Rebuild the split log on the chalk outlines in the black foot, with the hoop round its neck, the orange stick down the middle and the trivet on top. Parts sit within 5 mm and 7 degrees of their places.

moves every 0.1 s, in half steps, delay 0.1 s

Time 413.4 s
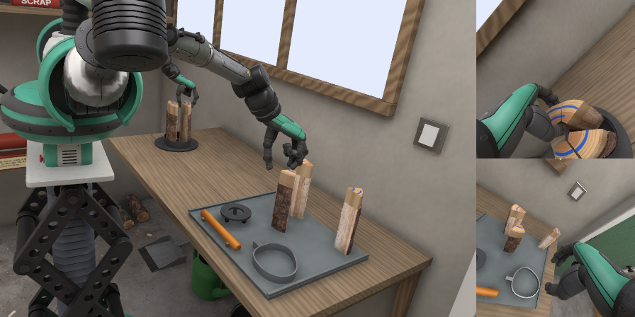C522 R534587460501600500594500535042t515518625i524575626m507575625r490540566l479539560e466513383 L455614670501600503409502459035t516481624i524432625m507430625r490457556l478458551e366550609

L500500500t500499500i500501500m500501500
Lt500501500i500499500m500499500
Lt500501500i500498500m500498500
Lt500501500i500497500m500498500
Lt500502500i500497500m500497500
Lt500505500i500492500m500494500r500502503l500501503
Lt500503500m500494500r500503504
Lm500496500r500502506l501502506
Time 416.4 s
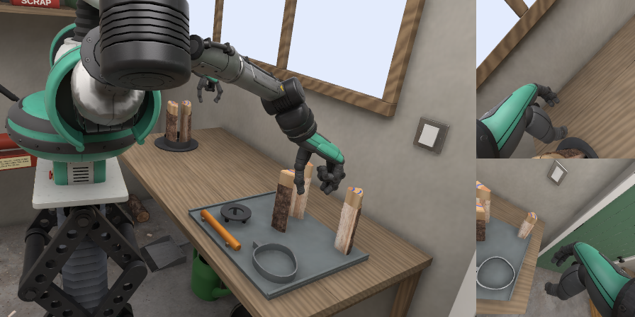C522 R552587425501600499596500529042t515518625i524575626m507575625r490540566l479539560e480513352 L486600639502600503406502465050t516486624i524421625m507421625r490460566l479461560e393548584

B513432482
B513433482
B513436483
B511442484
B510449486
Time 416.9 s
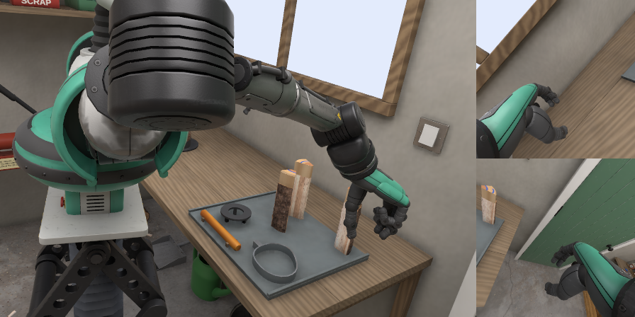C522 R568588388500600500597500523042t515518625i524575626m507575625r490540566l479539560e491513321 L516599606502600503404502471050t516486624i524421625m507421625r490460566l479461560e418548557

B508458488
B507468491
B504479494
B502490497
hold
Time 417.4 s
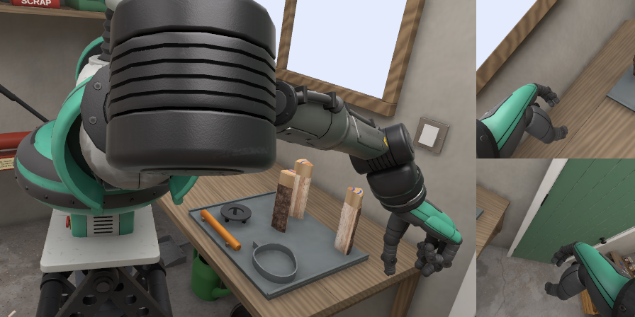C522 R574588371500600500598500520042t515518625i524575626m507575625r490540566l479539560e495513306 L528599590501600503404502474050t516486624i524421625m507421625r490460566l479461560e429548545

hold
hold
hold
hold
L509494482500488500500i500499500m500499500
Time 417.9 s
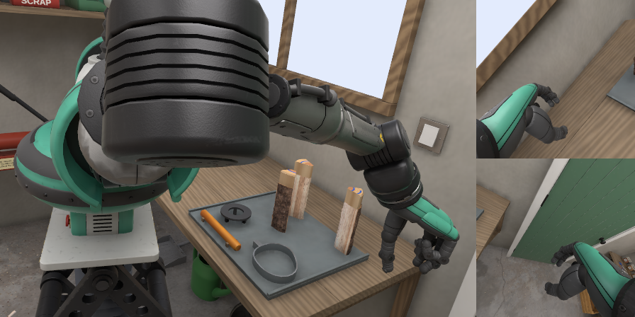C522 R574587372501600499598500520042t515518625i524575626m507575625r490540566l479539560e495513307 L528600591502600502404502474050t516486624i524421625m507421625r490460566l479461560e429548545

L517492467499474502500t499502500i500497500m500498500
L529488447499456502500m500498500
L539484430499440502500t500501500i500499500
L551480411500428500500t500503500i500497500m500497500
L556476400500418500500t500501500i500499500m500499500
